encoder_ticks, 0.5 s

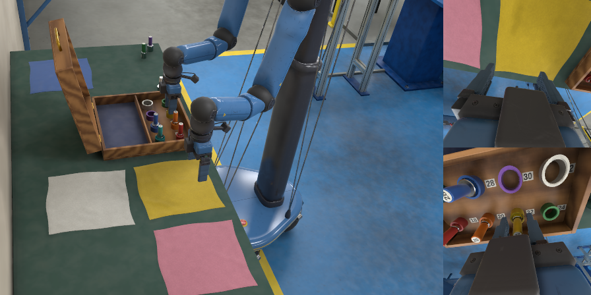R joints -32 10 93 0 -103 33, 431 7 55, 0 0 -100, 0 -100 0, 40. L joints 30 17 98 0 -115 -30, 466 435 132, 0 0 -100, 0 -100 0, 94. Torso joints 780. Base. Camera 893 1482 1162, -33 -69 -64, -93 34 11
1681,2159,3110,2050,876,2418,40,2385,2239,3160,2048,745,1711,94,780,0,0,2048

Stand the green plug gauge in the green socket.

1702,2163,3216,2051,766,2398,40,2384,2239,3161,2048,744,1712,94,780,0,0,2048
